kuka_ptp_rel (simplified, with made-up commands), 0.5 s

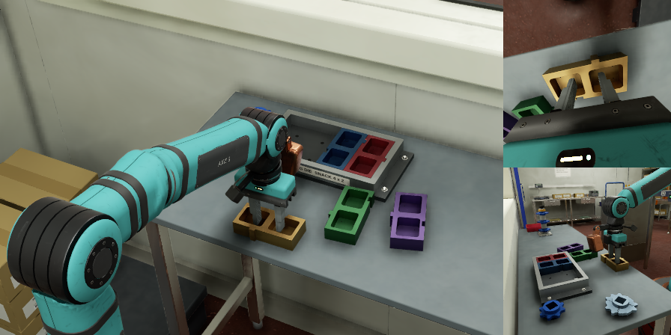R joints -12 -3 117 0 66 0, 580 112 830, 0 0 -100, -21 98 0, 41. Camera -315 -725 1990, 55 54 -64, 64 -76 -8

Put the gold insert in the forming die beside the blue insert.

PTP_REL {A1 -0.01, A2 0.05, A3 -0.01, A4 -0.02, A5 0.05, A6 0.03}
GRIP(0.9)
